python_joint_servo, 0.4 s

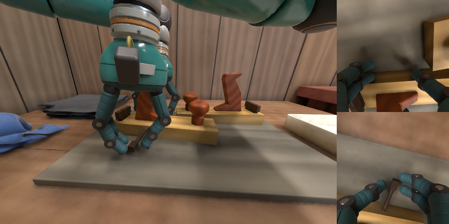R joints 106 38 -72 117 86 -86 5, 364 32 42, -2 10 -99, -13 99 11, 21, tips 0 -19 145, 12 18 147, -12 19 146. L joints 113 32 -78 77 -80 93 -45, 501 -2 41, -18 6 -98, -40 -91 2, 60, tips 0 39 145, 12 -38 147, -12 -38 146. Torso joints 390. Base. Head -5 20. Camera 189 -9 156, 94 -9 -34, -10 -100 0
right.servo_j([1.850, 0.655, -1.248, 2.047, 1.502, -1.504, 0.082])
right.gripper.move(0.021)
right.move_thumb(0.000, -0.019, 0.145)
right.move_index(0.012, 0.018, 0.147)
right.move_middle(-0.012, 0.019, 0.146)
left.servo_j([1.968, 0.564, -1.367, 1.339, -1.398, 1.620, -0.792])
left.gripper.move(0.060)
left.move_thumb(0.000, 0.039, 0.145)
left.move_index(0.012, -0.038, 0.147)
left.move_middle(-0.012, -0.038, 0.146)
torso.move(0.390)
base.move(0.000, 0.000, 0.000)
head.move(-0.095, 0.347)

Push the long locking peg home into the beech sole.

right.servo_j([1.891, 0.583, -1.282, 2.098, 1.453, -1.563, 0.390])
right.move_thumb(0.000, -0.019, 0.146)
right.move_index(0.012, 0.019, 0.147)
left.servo_j([1.969, 0.566, -1.366, 1.344, -1.396, 1.621, -0.788])
left.gripper.move(0.061)
left.move_thumb(0.000, 0.040, 0.145)
